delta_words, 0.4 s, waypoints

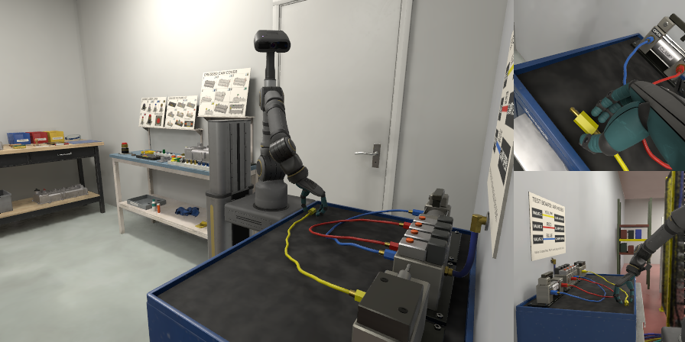R 174 308 878, -3 97 24, 92 12 -37, 28, tips 13 19 104, 18 59 105, 3 59 105. Base. Camera 324, 0 20 98, 100 0 0

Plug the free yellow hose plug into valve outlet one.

R left 5 down 3 cw 9 close 14t500507500i500491500m500491500 B500500500
